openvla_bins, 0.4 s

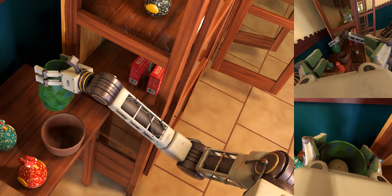R -309 -99 1183, -82 -32 47, 57 -42 71, 95. L -227 262 760, 24 -72 65, 94 34 2, 112. Camera 1178, 17 -57 -80

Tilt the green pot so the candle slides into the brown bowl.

135 145 97 85 89 110 159 128 128 128 128 128 128 255
